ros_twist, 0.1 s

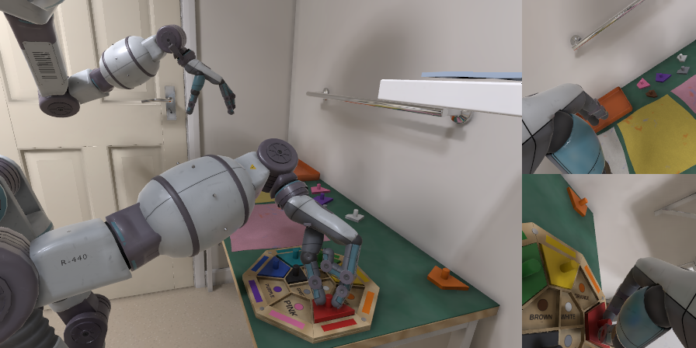R 539 -278 781, -22 -49 -84, 80 -59 13, 0, tips 22 43 153, 24 71 155, 9 56 78. L 435 415 1015, 0 0 -100, -100 0 0, 119, tips 21 14 152, 30 -130 154, 6 -130 154. Base. Camera 302 -633 1128, 28 91 -31, 96 -29 3

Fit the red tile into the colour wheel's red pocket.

right_twist: {linear: {x: -0.002, y: 0.011, z: -0.002}, angular: {x: 0.00, y: 0.00, z: 0.00}}
right_gripper: {position: 0.000}
right_thumb: {thumb_x: 0.000, thumb_y: 0.000, thumb_z: 0.000}
right_index: {index_x: 0.000, index_y: 0.000, index_z: 0.000}
right_middle: {middle_x: 0.000, middle_y: 0.000, middle_z: 0.000}
left_twist: {linear: {x: 0.000, y: 0.000, z: 0.000}, angular: {x: 0.00, y: 0.00, z: 0.00}}
left_gripper: {position: 0.119}
left_thumb: {thumb_x: 0.000, thumb_y: 0.000, thumb_z: 0.000}
left_index: {index_x: 0.000, index_y: 0.000, index_z: 0.000}
left_middle: {middle_x: 0.000, middle_y: 0.000, middle_z: 0.000}
cmd_vel: {linear: {x: 0.000, y: 0.000}, angular: {z: 0.00}}
